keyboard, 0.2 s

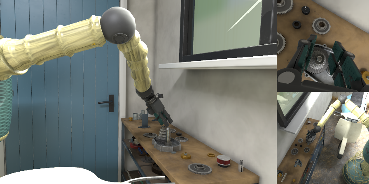R 155 272 1202, 54 79 30, 48 0 -88, 38. Base. Camera 401, 0 9 100, 100 -2 0

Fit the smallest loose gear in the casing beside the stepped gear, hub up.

> d22 f4 w15 z13
